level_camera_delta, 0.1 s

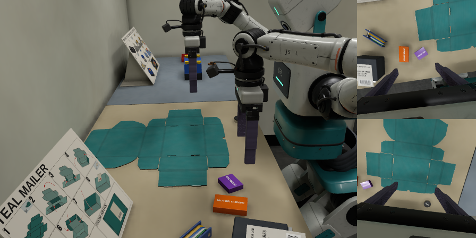R 37 350 1063, 0 100 0, 5 0 100, 128. L 153 406 706, 0 100 0, 5 0 100, 128. Base. Camera 1358, -2 42 91, 100 5 0

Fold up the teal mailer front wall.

R500500500500500500472 L514515508509503500460 B500500500
